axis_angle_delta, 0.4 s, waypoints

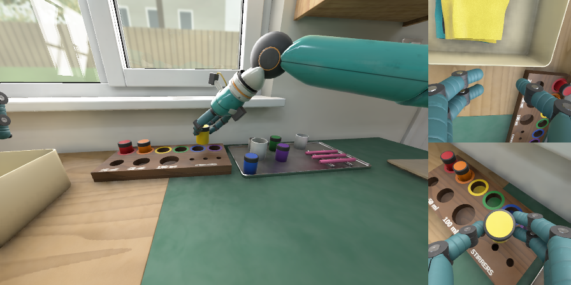R 592 -73 116, 55 46 -70, 64 -77 0, 33, tips 0 -26 145, 12 24 147, -12 24 147. L 446 264 163, 18 -1 -98, 98 0 18, 42, tips 0 30 145, 12 -29 147, -12 -29 147. Base. Head -12 22. Camera 199 -19 234, 91 -19 -37, -21 -98 0

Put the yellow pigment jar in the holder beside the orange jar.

right position: 4.6 10.0 -1.9; rotation: 0.10 -0.10 0.99 2.5; gripper: 1.8; thumb: 0.0 0.8 -0.2; index: 0.0 -0.6 -0.1; middle: 0.0 -0.7 -0.2
left gripper: 4.2; thumb: 0.0 0.0 0.0; index: 0.0 -0.1 0.0; middle: 0.0 0.0 0.0
base: 0.0 0.0 0.0
head: 0.0 0.1
